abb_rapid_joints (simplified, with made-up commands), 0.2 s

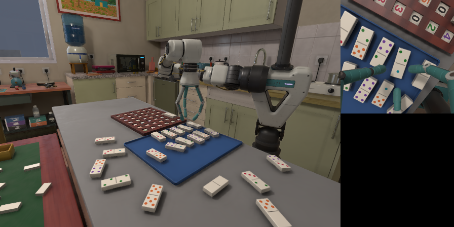R joints -55 94 90 129 -75 106 61, 361 -328 76, 0 -1 -100, -96 28 0, 47, tips 0 -31 200, 26 16 200, -25 15 200. Torso joints 178. Base. Camera 1035 11 330, -80 -52 -30, -55 84 2
MoveAbsJ [-55.0,93.7,90.5,129.0,-75.4,106.4,61.1], v10, fine, tool0;
g_MoveTo 47.5;
Set_thumb [0.0,-30.7,199.7];
Set_index [26.0,15.5,199.7];
Set_middle [-25.5,14.7,199.8];
Set_torso [178.3];
Set_base [0.0,0.0,0.0];

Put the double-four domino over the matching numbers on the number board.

MoveAbsJ [-56.3,105.8,87.3,125.9,-76.1,100.7,70.7], v300, fine, tool0;
g_MoveTo 47.8;
Set_index [26.3,15.5,199.7];
Set_middle [-25.0,14.5,199.4];
